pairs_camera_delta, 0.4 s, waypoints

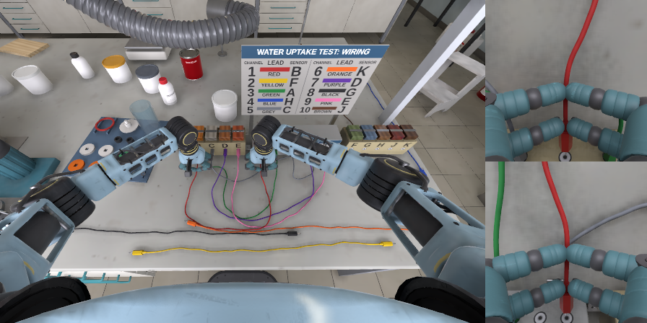R 68 21 732, 1 48 88, -100 1 0, 0, tips 19 -6 109, 19 7 109, -19 9 109, -19 -9 109. L -170 22 732, 0 48 88, -100 0 -1, 0, tips 19 6 109, 19 -7 109, -19 -9 109, -19 8 109. Base. Head 0 56. Camera 644, 0 -55 -83

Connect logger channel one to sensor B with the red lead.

R: position x=+0 y=-11 z=+6 rotation rx=+0.0 ry=-0.1 rz=+0.1 thumb thumb_x=+0 thumb_y=+3 thumb_z=-2 index index_x=+0 index_y=-5 index_z=-4 middle middle_x=+0 middle_y=-3 middle_z=-2 ring ring_x=+0 ring_y=+3 ring_z=-2 | L: position x=+0 y=-10 z=+6 rotation rx=+0.2 ry=-0.1 rz=-0.1 thumb thumb_x=+0 thumb_y=-3 thumb_z=-2 index index_x=+0 index_y=+4 index_z=-3 middle middle_x=+0 middle_y=+3 middle_z=-3 ring ring_x=+0 ring_y=-3 ring_z=-2 | head pan=+0.1 tilt=-0.1
